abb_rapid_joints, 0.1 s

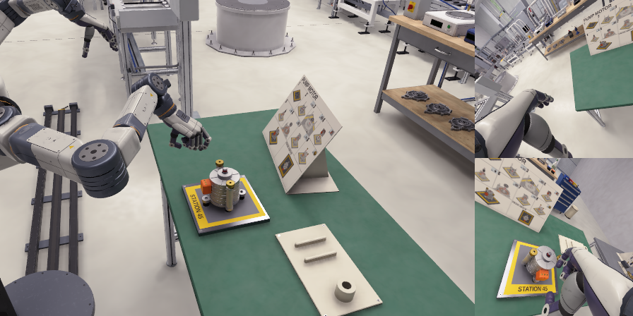R joints 109 79 -99 120 60 -97 88, 481 -433 1068, 1 0 -100, 62 -78 1, 32, tips 15 14 108, 16 79 109, 6 43 74, -10 40 66, -21 39 59. L joints 116 34 -79 110 83 -98 74, 495 86 1226, 0 0 -100, -100 0 0, 96, tips 15 12 123, 21 -106 124, 4 -106 125, -13 -107 122, -28 -104 102. Torso joints 696. Camera -127 -1220 1714, 60 58 -56, 71 -70 4
T_ROB_R: MoveAbsJ [108.9,78.9,-98.7,119.9,60.4,-96.7,88.3], vmax, fine, tool0;
T_ROB_R: g_MoveTo 31.9;
T_ROB_R: Set_thumb [15.2,14.3,108.0];
T_ROB_R: Set_index [15.7,79.3,109.1];
T_ROB_R: Set_middle [6.5,43.2,74.3];
T_ROB_R: Set_ring [-10.0,40.2,65.9];
T_ROB_R: Set_little [-21.5,39.3,59.5];
T_ROB_L: MoveAbsJ [115.5,34.4,-78.8,110.1,82.8,-97.6,74.4], vmax, fine, tool0;
T_ROB_L: g_MoveTo 96.0;
T_ROB_L: Set_thumb [15.1,12.0,123.1];
T_ROB_L: Set_index [21.1,-105.7,124.2];
T_ROB_L: Set_middle [4.0,-106.2,125.3];
T_ROB_L: Set_ring [-12.5,-106.9,121.5];
T_ROB_L: Set_little [-28.1,-104.4,102.2];
Set_torso [696.5];

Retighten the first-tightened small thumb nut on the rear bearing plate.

T_ROB_R: MoveAbsJ [110.4,83.2,-96.2,128.3,63.2,-102.0,90.2], vmax, fine, tool0;
T_ROB_R: g_MoveTo 32.2;
T_ROB_R: Set_thumb [15.1,14.3,108.0];
T_ROB_R: Set_index [15.5,79.7,109.3];
T_ROB_R: Set_middle [6.5,43.2,74.4];
T_ROB_R: Set_ring [-10.0,40.2,65.8];
T_ROB_R: Set_little [-20.8,39.3,58.9];
T_ROB_L: MoveAbsJ [115.5,34.4,-78.8,110.2,82.7,-97.5,74.4], vmax, fine, tool0;
